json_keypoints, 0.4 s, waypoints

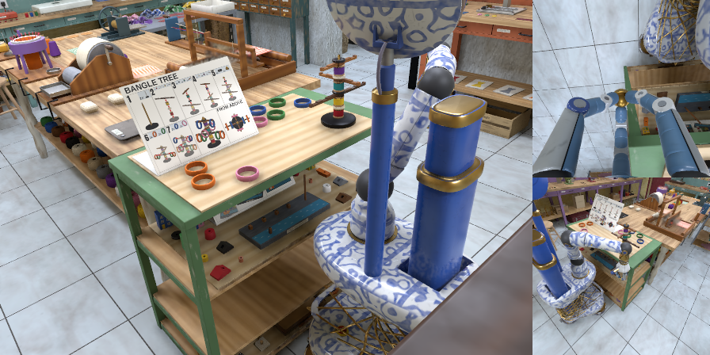R 140 -419 869, 1 0 -100, 59 81 0, 14, tips 0 -13 146, 14 8 147, -15 8 147. Base. Camera -629 960 1560, 67 -53 -51, -65 -76 -7
{"arm": {"points": [139.3, -418.8, 989.3, 130.3, -433.0, 869.2, 150.5, -405.4, 869.3], "thumb": [0.0, -13.0, 145.7], "index": [13.7, 7.6, 146.9], "middle": [-14.5, 8.1, 146.8]}, "base": [0.0, 0.0, 0.000]}

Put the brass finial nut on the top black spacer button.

{"arm": {"points": [139.2, -418.8, 1083.2, 134.4, -427.4, 963.1, 146.3, -411.2, 963.2], "thumb": [0.0, -3.1, 140.8], "index": [-0.3, -0.5, 138.9], "middle": [-0.6, 0.1, 138.7]}, "base": [0.0, 0.1, 0.000]}
